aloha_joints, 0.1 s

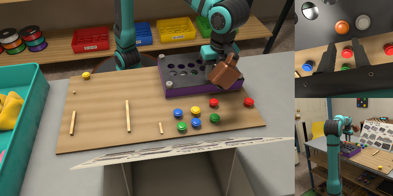R joints -10 5 98 1 77 29, 688 119 107, 0 0 -100, 33 94 0, 31. Camera 1074 -308 610, -61 25 -75, 45 89 -6
[-0.174, 0.087, 1.710, 0.009, 1.349, 0.512, 0.28]

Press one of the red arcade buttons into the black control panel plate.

[-0.135, 0.158, 1.660, 0.008, 1.327, 0.472, 0.28]
